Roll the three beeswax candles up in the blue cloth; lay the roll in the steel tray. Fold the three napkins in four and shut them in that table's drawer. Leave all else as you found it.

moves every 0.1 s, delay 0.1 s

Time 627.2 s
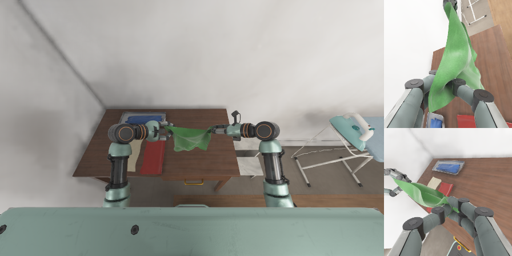C554 R526629340429557541570547554000t500498645i512507648m488506646e572629244 L475629340564561548500562421000t500504646i512497647m488495647e434631241 E500555

hold
hold
hold
hold
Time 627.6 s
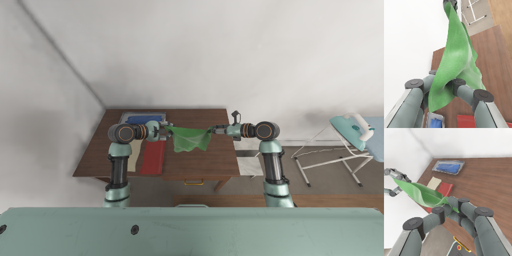C554 R526629340429557541570547554000t500498645i512507648m488506646e573629244 L475629340564561548500562421000t500504646i512497647m488495647e434631241 E500555

hold
hold
hold
hold
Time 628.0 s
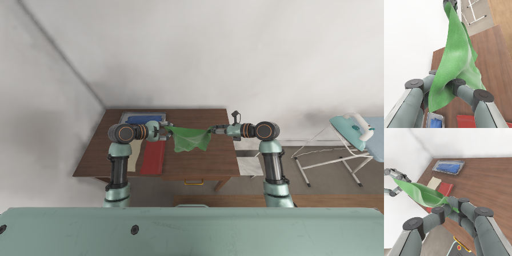C554 R526629340429557541570547554000t500498645i512507648m488506646e572629244 L475629340564561548500562421000t500504646i512497647m488495647e434631241 E500555

hold
hold
hold
hold
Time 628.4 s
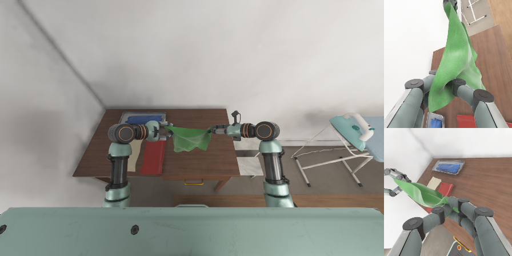C554 R526629340429557541570547554000t500498645i512507648m488506646e573629244 L475629340564561548500562421000t500504646i512497647m488495647e434631241 E500555

R499501499503498497500 L498502499
R499501499506495495500
R499501499508493494500
R499501499509493493500 L497502499
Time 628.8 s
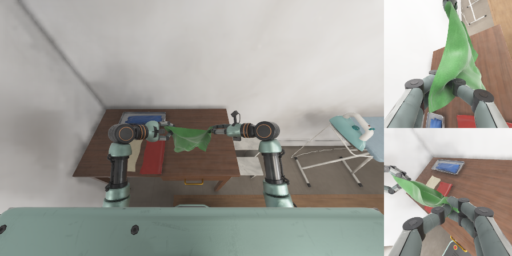C554 R526629340430558541569540560000t500497645i512507648m488506646e572629244 L475629340564561548500562421000t500504646i512497647m488495647e434631241 E500555

R500501499510492492500 L497502499501500501500
R499501498511492491500
R500501499512491491500 L498501498
R500502499512491491500 L497502498500499501500
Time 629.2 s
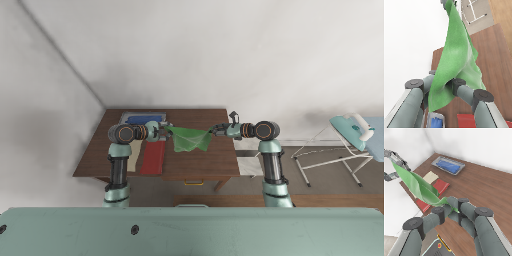C554 R526630340432560542565521573000t500497645i512506648m488506646e571630244 L474630340563561548500562422000t500504646i512497647m488495647e434631241 E500555

R500502499512491490500 L497502499
R499502498512490490500 L497502499501499500500
R499502498512490490500 L497502499
R500502499513490490500 L497502499501500501500
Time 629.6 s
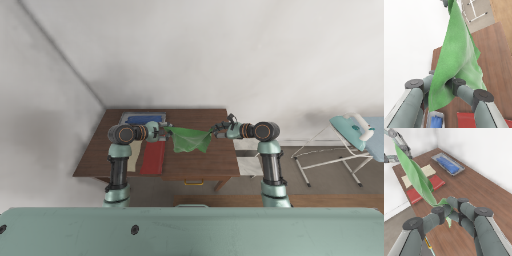C554 R527630340435562543554498584000t500498645i512506648m488506646e569630243 L474630340562561549500563422000t500504646i512497647m488495647e434631240 E500555

R500501499513490490500 L497502499
R500501499513490490500 L497502499501499501500
R499501499513490490500 L497502499
R499502499513490490500 L497502499
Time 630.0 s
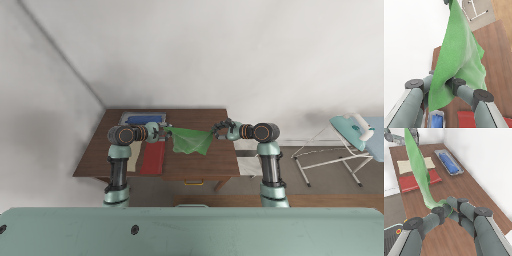C554 R528631340437563546539474588000t500498645i512505648m488506646e568630242 L473631340561561550500563423000t500504646i512497647m488495647e434631239 E500555

R500502499512490490500
R500501499512491491500 L497502499500499501500
R499501498511491492500
R499502498510492492500 L498502498
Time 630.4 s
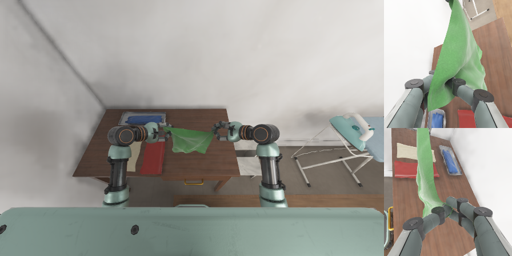C554 R528631340439563549518451585000t500498645i512505647m488506646e567630240 L472631340560562551500563423000t500504646i512497647m488495647e434631239 E500555

R500502499510493492500 L498502498501500500500
R499501499509493493500 L497502499
R499501499508494494500
R499501499506495495500 L498501499500500501500
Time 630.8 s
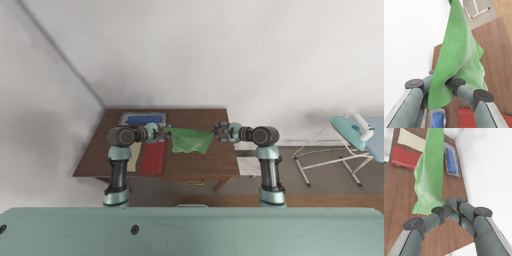C554 R528632340441562551505440580000t500498645i512505647m488506646e567630239 L472632340560562551500564423000t500504646i512497647m488495647e433631238 E500555

R499501499504497497500
hold
hold
L498501499
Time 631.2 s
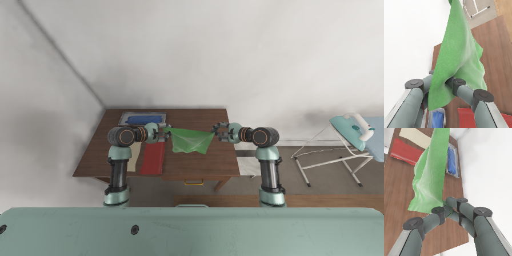C554 R529632340441562552500436577000t500498645i512505647m488506646e567630238 L472632340559562551499564423000t500504646i512497647m488495647e434631239 E500555

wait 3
R499503496500500499500 L498506497501499500500
R498506494500501498500 L498511494501498501500
R498507493501502498500 L499513492501498502500
R498507492501502498500 L499514491501498503500
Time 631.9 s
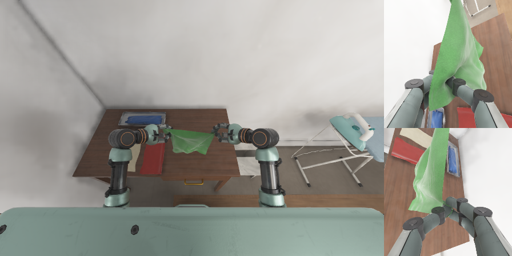C554 R529634339443563553500436577000t500498645i512505647m488506646e564631235 L472635339557563553500565424000t500504646i512497647m488495647e436631234 E500555

R498509491501502498500 L498515492501497503500
R498509491501502498500 L498516492501497503500
R498509491501502497500 L499517491501498502500
R498510492501502497500 L499518491501498503500
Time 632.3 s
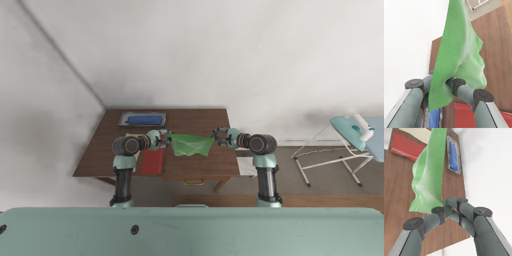C554 R528637336446564555500435576000t500498645i512505647m488506646e560630229 L472641336553564556500566425000t500504646i512497647m488495647e441630227 E500555

R498511493501502497500 L498518492501497503500
R499511493501502497500 L498517494501496503500
R498511494501502497500 L499517495501496504500
R498511497501502497500 L499517497501497504500
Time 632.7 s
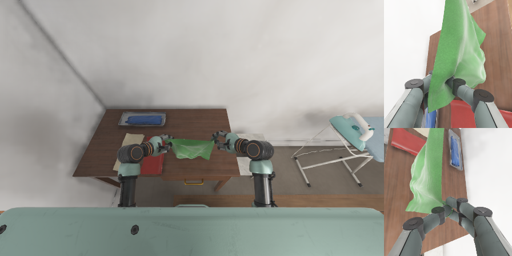C554 R529642333451565558500434575000t500498645i512505647m488506646e554629224 L472649333546566560500567426000t500504646i512497647m488495647e449628221 E500555

R498512500500502498500 L498516500
R498513502500501499500 L498515502
R498514505 L498515505
R499515508 L498515508
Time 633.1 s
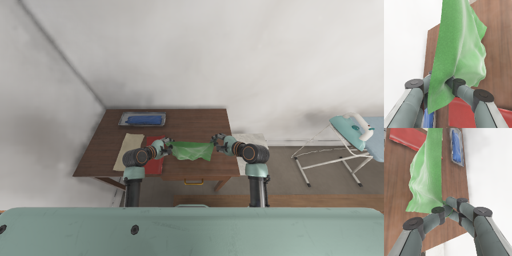C554 R528647334453566559500433575000t500498645i512505647m488506646e552629223 L471656334544567560500567426000t500504646i512497647m488495647e449628221 E500555

R499515509 L499514509
R499515509 L499514509
R499515509 L499515509
R499514509 L498514510
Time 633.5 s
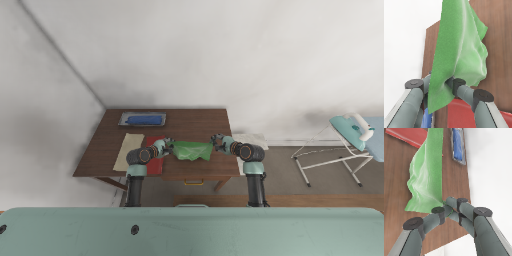C554 R528653338453566559500433575000t500498645i512505647m488506646e553630226 L471661338544567560500567426000t500504646i512497647m488495647e447629224 E500555

R499514510 L498514510
R499514511 L499514510
R499514511 L499515511
R499515511 L499516513
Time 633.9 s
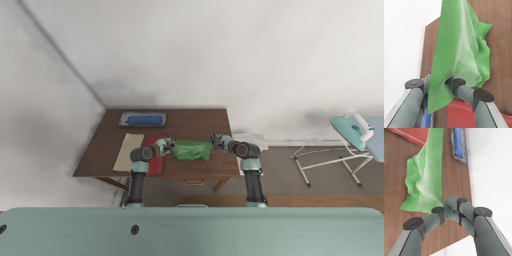C554 R528660344453566559500433575000t500498645i512505647m488506646e554630230 L471668344544567560500567426000t500504646i512497647m488495647e446630229 E500555

R499515512 L499515512
R499515513 L499515512
R499515513 L499515513
R499515513 L499515514
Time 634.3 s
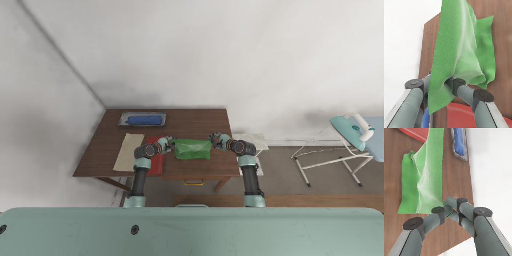C554 R528666350453566559500433575000t500498645i512505647m488506646e554631236 L471675350544567560500567426000t500504646i512497647m488495647e445631235 E500555

R499515514 L499515514
R499515514 L499516513
R499514513 L499515513
R499513513 L499514513
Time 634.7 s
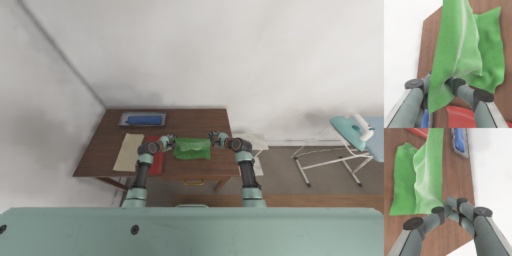C554 R528673356453566559500434575000t500498645i512505647m488506646e555631242 L471681356544567560500567426000t500504646i512497647m488495647e444631242 E500555

R499514513 L499514513
R499513512 L499513513
R500512512 L499512512
R499512511 L499512511
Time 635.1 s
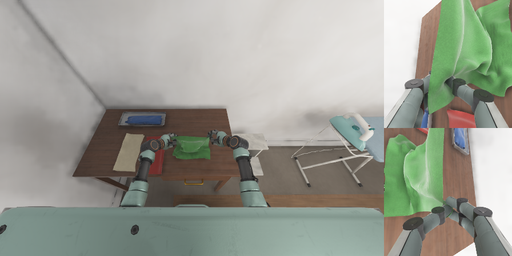C554 R529678362453566559500433575000t500498645i512505647m488506646e555630248 L471687362544567560500567426000t500504646i512497647m488495647e443630250 E500555

R499511511 L499512511
R499511510 L499511511
R499511509 L499511510
R499509509 L499510508
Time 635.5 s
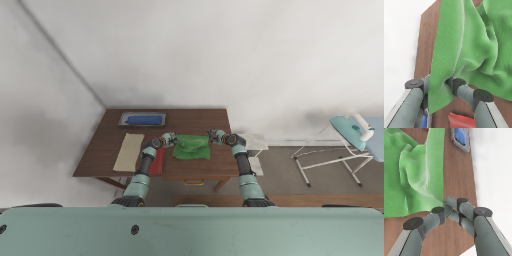C554 R528683367453566559500433575000t500498645i512505647m488506646e556629254 L471691367544567560500567426000t500504646i512497647m488495647e443629256 E500555

R500508508 L498509507
R500507506 L499508506
R499505503 L499505503
hold
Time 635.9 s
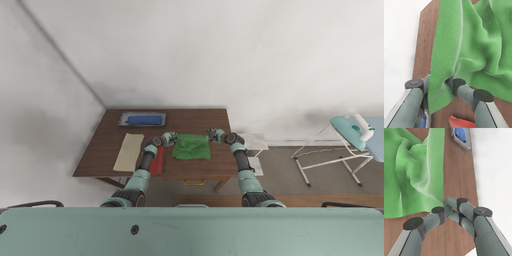C554 R529686370453566559500433575000t500498645i512505647m488506646e556628258 L471694370544567560500567426000t500504646i512497647m488495647e443628260 E500555

hold
L499501499
hold
hold
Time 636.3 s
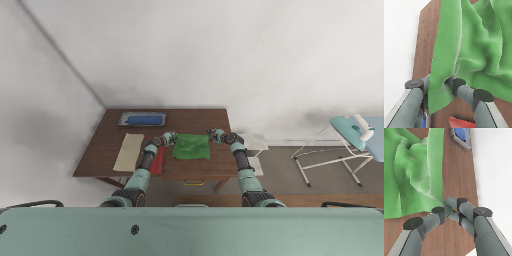C554 R529686370453566559500433575000t500498645i512505647m488506646e556628258 L471694370544567560500567426000t500504646i512497647m488495647e443628261 E500555

hold
R499500502 L499501502
R499500505 L499501505
R499501507 L499501507
R499500508 L499501508
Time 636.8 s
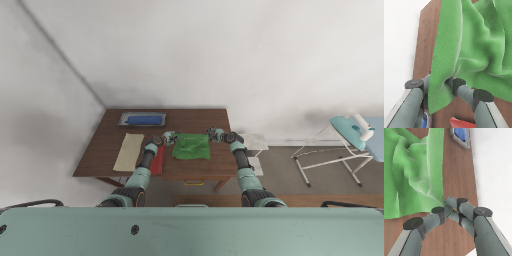C554 R528686372453566559500433575000t500498645i512505647m488506646e556628261 L471694373544567560500567426000t500504646i512497647m488495647e443627263 E500555

R499500508 L499501508
R499500509 L499501509
R499500510 L499501510
R500500510 L499501509
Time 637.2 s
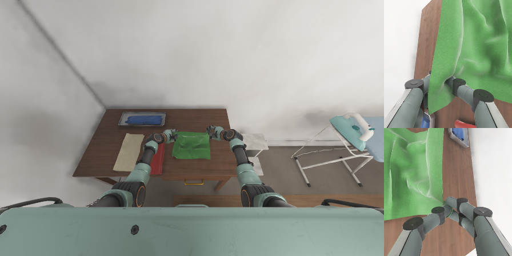C554 R528686377453566559500433575000t500498645i512505647m488506646e556626265 L471694377544567560500567426000t500504646i512497647m488495647e442625268 E500555

R500500509 L499500509
R499500508 L499500509
R499500508 L499501509
R499500507 L499502507
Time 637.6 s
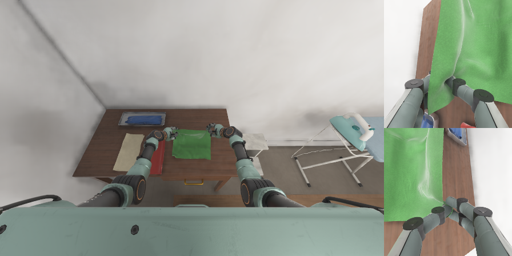C554 R528686381453566559500433575000t500498645i512505647m488506646e556624270 L471694381544567560500567426000t500504646i512497647m488495647e442623273 E500555

R499500507 L499501506
R499500505 L499500505
R499500503 L499501503
hold
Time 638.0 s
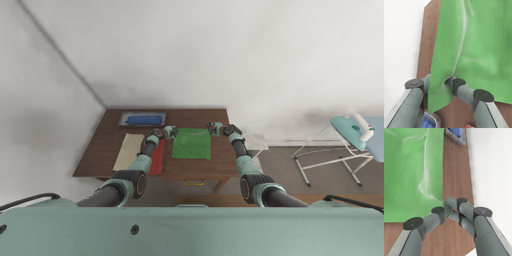C554 R528686383453566559500433575000t500498645i512505647m488506646e556623273 L471694383544567560500567426000t500504646i512497647m488495647e442621276 E500555

hold
hold
R499504495 L499504497
R499507491 L499506494
R498508489 L499508492
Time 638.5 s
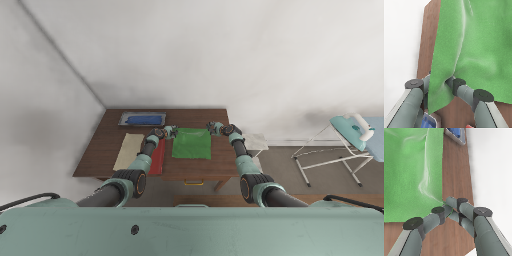C555 R528687382453566559500434575000t500498645i512505647m488506646e556624271 L471695382544567560500567426000t500504646i512497647m488495647e442622275 E500555

R498508488501501500500 L499508491500500501500
R498510487 L499509491
R499511487 L498509491500499501500
R499510487 L498510491
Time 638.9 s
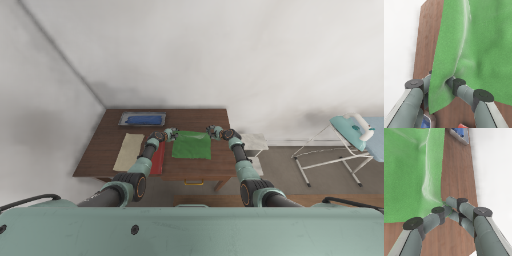C554 R528690377454566560501433574000t500498645i512505647m488506646e556626267 L471698379543567560500567426000t500504646i512497647m488495647e443623273 E500555

R499511486 L499510490
R498511486500500499500 L499509491
R498511486 L498509491500499501500
R498512486 L498510490
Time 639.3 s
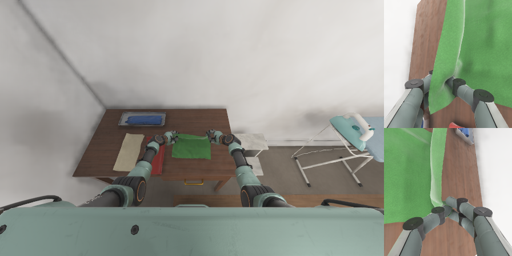C554 R528696370454566560500433574000t500498645i512505647m488506646e555627262 L471702374541568561500567425000t500504646i512497647m488496647e443624270 E500555

R498511487 L498509491
R498512486 L498509491
R499512486 L498509490
R499512485 L498508490
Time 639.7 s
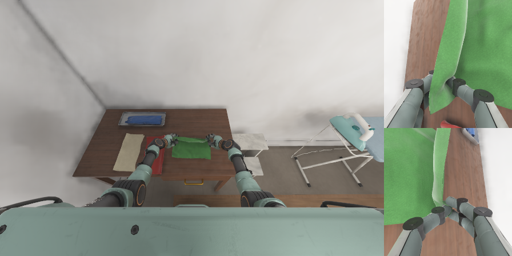C554 R528700365454566560500433574000t500498645i512505647m488506646e555628258 L470705371541568561500567425000t500504646i512497647m488496647e443626267 E500555

R499513485 L498508491
R499512486 L498508491
R498512486 L498508491
R498511486 L498508491
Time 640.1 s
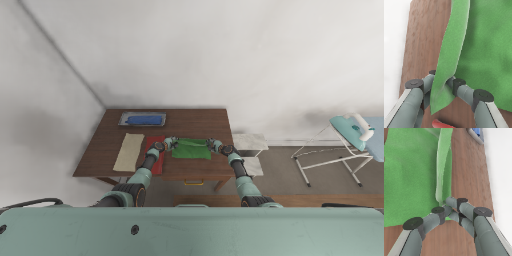C554 R527706358454566560500433574000t500498645i512505647m488506646e555629254 L470709366541568561500567425000t500504646i512497647m488496647e442627264 E500555

R499510486 L498507491
R499510486 L498507490
R499508487 L498506491
R498508487 L498506491
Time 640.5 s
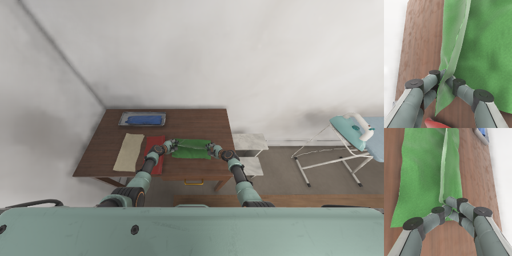C554 R527709353454566560500433574000t500498645i512505647m488506646e555630250 L469711363541568561500567425000t500504646i512497647m488496647e442627261 E500555

R498508487 L498507490
R498507489 L499506491
R499507489 L499505492
R499506490 L499505493
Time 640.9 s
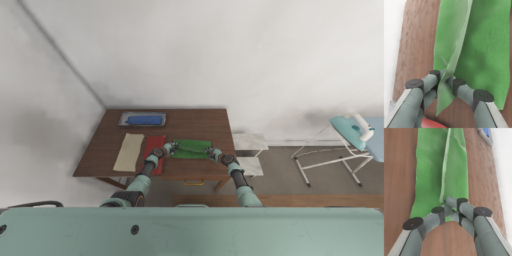C554 R527712348454566560500433574000t500498645i512505647m488506646e555630247 L469713359541568561500567425000t500504646i512497647m488496647e442628258 E500555

R499505492 L498505494
R499504495
L499502499
hold
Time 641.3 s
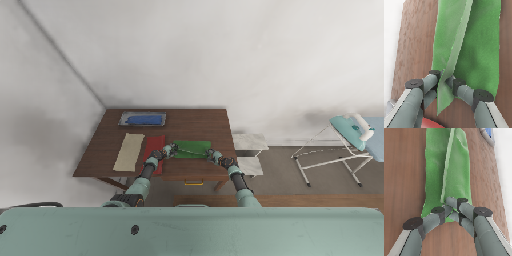C554 R527714346454566560500433574000t500498645i512505647m488506646e555631245 L469713357541568561500567425000t500504646i512497647m488496647e442629257 E500555

hold
hold
hold
R500501500
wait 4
R499502496 L499503497
R499503492 L499504494
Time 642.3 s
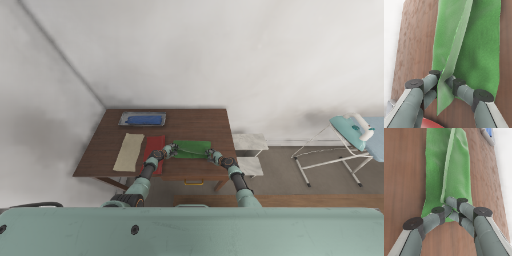C554 R527714346454566560500433574000t500498645i512505647m488506646e555631245 L469713357541568561500567425000t500504646i512497647m488496647e442629257 E500555

R499503489 L499504492
R498503488 L500505491501500500500
R498504488 L500505491
R499504490 L499504492
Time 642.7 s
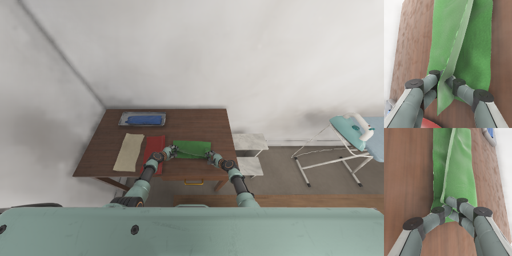C554 R527715341454566560500433574000t500498645i512505647m488506646e554631241 L469715354541568561500567426000t500504646i512497647m488496647e442629254 E500555

R499504492 L499504494
R499503494 L499504496i500513494m500513494
Rt500505497i500494497m500495498 Lt500491495i500507496m500508496
Rt500495499i500503498m500502499 Lt500502498i500497498m500498498
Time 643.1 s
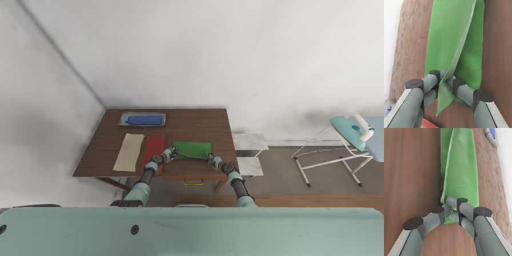C554 R527716338454566560500433574000t500498645i512505647m488506646e554631239 L469716352541568561500567426000t500504646i512497647m488496647e442630252 E500555

Rt500488501i500509499m500507500 Lt500510499i500490499m500491499
Rt500486502i500510500m500508501 Lt500511500i500489500m500490500
Rt500489501i500508500m500508501 Lt500510501i500490501m500492501
Rt500496500i500503500m500503500 Lt500504500i500496500
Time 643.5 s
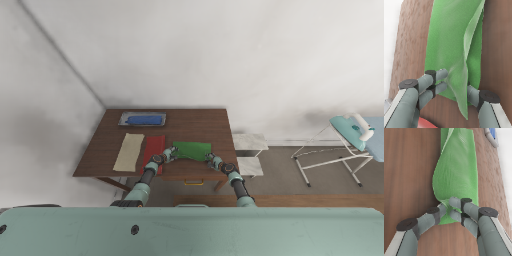C554 R527716338454566560500433574009t500487646i512513647m488512646e554631239 L469716351541568561500567426008t500513645i512488646m488488646e442630252 E500555

Rm500501500 Lt500501500i500499500m500499500
R499501499t500496500i500504500m500504500 Lt500504500i500496500m500496500
R499500498t500495500i500505500m500506500 L499501498t500505500i500494500m500494500
R499499497t500496500m500504500 L499500497i500496500m500496500
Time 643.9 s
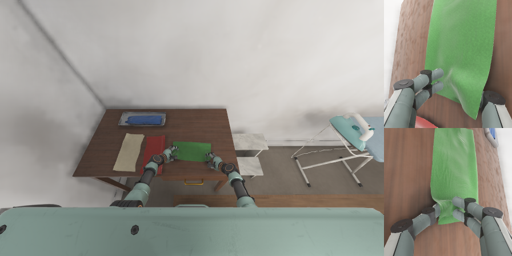C554 R527715338454566560500433574020t500481645i512518646m488518646e554631239 L469715351541568561500567426019t500518645i512482647m488482647e442630252 E500555

R499498496t500493500i500506500m500506500 L499499496t500511500i500491500m500491500
R499498494 L499497495t500512501
R500497493t500497500 L499497493
R500497493 L499497491
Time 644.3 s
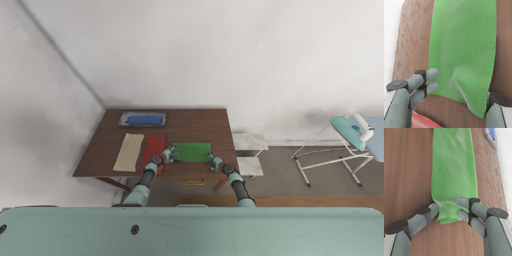C554 R527714336454566560500433574030t500476645i512523646m488523647e554631236 L469713349541568561500567426037t500528645i512474647m488475647e442630248 E500555

R499497492 L499497490
R499496490 L499496489
R499494489 L499496487t500498500
R499492489 L500495485t500497500
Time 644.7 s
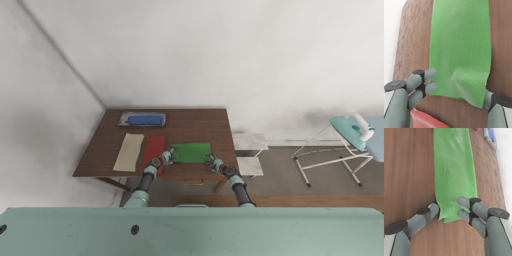C554 R527712332454566560500433574030t500476645i512523646m488523647e554630231 L469712345541568561500567426039t500530646i512474647m488474647e443631242 E500555

R499491491 L499492484
R499491493 L499489484
R499491494 L499486485
R499489496 L499483486
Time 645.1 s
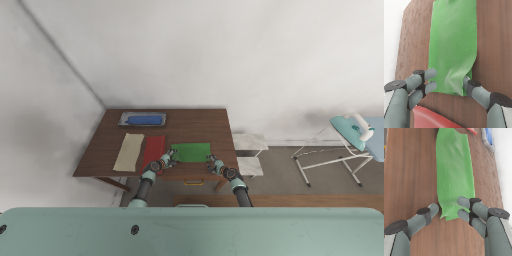C554 R527707329454566560500433574030t500476645i512523646m488523647e554630226 L469706338541568561500567426036t500528646i512474647m488474647e443631232 E500555

R499485496 L499480489
R499481496 L499481492
R499487497500501500500 L499488495
hold
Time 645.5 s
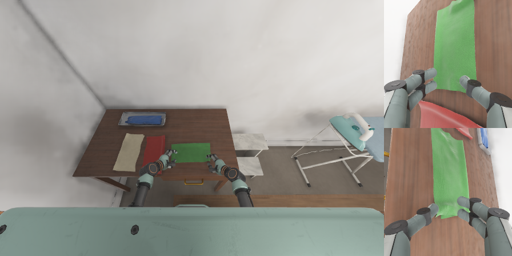C554 R527700328455566560501433574030t500476645i512523646m488523647e553629221 L469698334541568561500567426036t500528646i512474647m488474647e444630226 E500555

hold
R499501500
hold
hold
R497502501499499500500 L500503501499500500500
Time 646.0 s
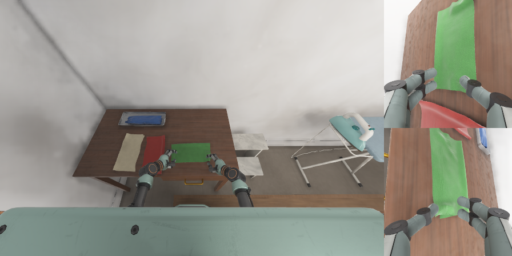C554 R527700328455566560501433574030t500476645i512523646m488523647e553629221 L469698334541568561500567426036t500528646i512474647m488474647e444630225 E500555

R495503503498499500500 L500504502497500500500
R493504505497499501500 L500505502496500500500
R492505506496499501500 L501506503496500500500
R492506506495499501500 L501506503495500500500
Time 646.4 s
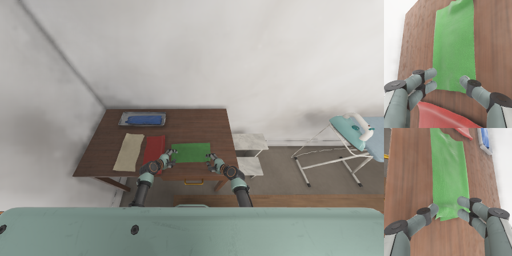C554 R524702330453568556500437577030t500476645i512523646m488523647e552630225 L470700336541571558500563423036t500528646i512474647m488474647e444630228 E500555

R492506506494499502500 L501507503494500500500
R491507507494499502500 L501508503494500500500
R490508507494499502500 L501509504494500500500
R490509507494499502500 L501510503494500500500
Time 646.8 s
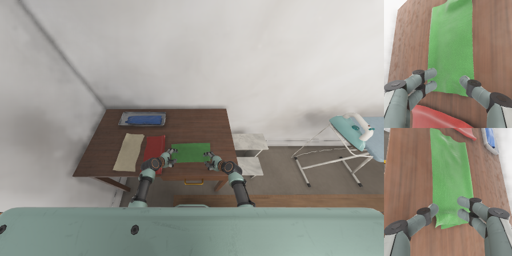C554 R521704332451571550501443582030t500476645i512523646m488523647e551630232 L470703337540575552500557418036t500528646i512474647m488474647e445631234 E500555

R490510507494499501500 L502510503494500500500
R490510507494498501500 L502511503494500500500
R490510507493498502500 L502512503494499500500
R491511507494499502500 L501513503494500501500
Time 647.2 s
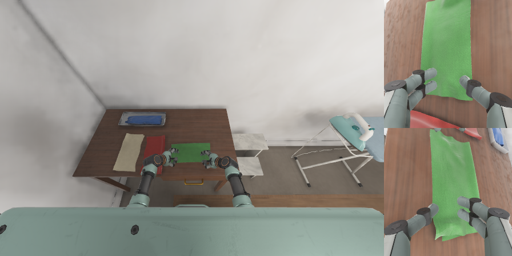C554 R517708336448574542500451587030t500476645i512523646m488523647e550630241 L472707338540580545500549413036t500528646i512474647m488474647e445631240 E500555

R491511506495499501500 L501512502494500500500
R492510505495499501500 L501511502495500500500
R493509505495499501500 L500510501496500500500
R494508504496499501500 L501509501496500500500
